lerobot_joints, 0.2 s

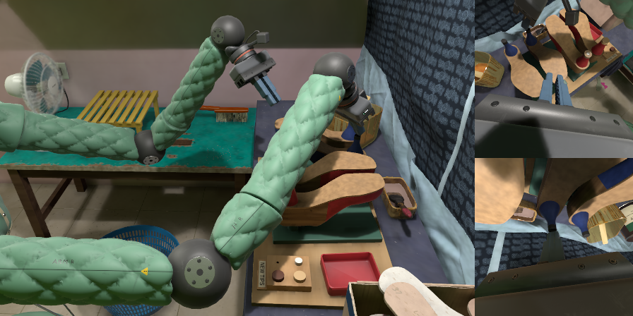R joints 78 13 -49 67 48 -88 20, 1072 -36 184, 50 16 -85, -31 95 0, 0. L joints 58 14 -18 99 58 -101 160, 883 75 243, 41 -60 -68, -88 -46 -13, 8. Torso joints 442. Base. Camera 574 -813 699, 19 81 -56, 97 -25 -3
{"right_j1.pos": 77.6, "right_j2.pos": 13.4, "right_j3.pos": -48.6, "right_j4.pos": 66.7, "right_j5.pos": 48.1, "right_j6.pos": -88.0, "right_j7.pos": 20.3, "right_grip.pos": 0, "left_j1.pos": 58.1, "left_j2.pos": 14.0, "left_j3.pos": -18.3, "left_j4.pos": 99.2, "left_j5.pos": 57.6, "left_j6.pos": -100.7, "left_j7.pos": 160.0, "left_grip.pos": 7, "t1.pos": 441.6, "forward.pos": 0.0, "left.pos": 0.0, "turn_left.pos": 0.0}

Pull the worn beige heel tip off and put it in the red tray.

{"right_j1.pos": 77.1, "right_j2.pos": 15.2, "right_j3.pos": -47.8, "right_j4.pos": 71.8, "right_j5.pos": 49.0, "right_j6.pos": -90.9, "right_j7.pos": 21.5, "right_grip.pos": 14, "left_j1.pos": 58.0, "left_j2.pos": 14.1, "left_j3.pos": -18.3, "left_j4.pos": 99.6, "left_j5.pos": 57.6, "left_j6.pos": -100.8, "left_j7.pos": 160.2, "left_grip.pos": 8, "t1.pos": 442.3, "forward.pos": 0.0, "left.pos": 0.0, "turn_left.pos": 0.0}
